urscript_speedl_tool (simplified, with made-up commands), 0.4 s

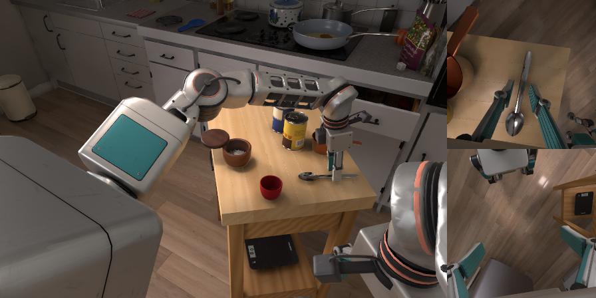R 187 483 178, 0 100 0, -23 0 97, 144. L 313 656 680, 17 99 1, 4 0 -100, 33. Camera 1563, -2 64 77, 100 3 0

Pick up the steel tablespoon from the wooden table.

right: speedl(in_tool([0.000, 0.000, 0.000, 0.00, 0.00, 0.00]), a=5)
right: rq_move(0)
left: speedl(in_tool([0.001, -0.001, 0.011, 0.00, 0.00, 0.00]), a=5)
left: rq_move(205)
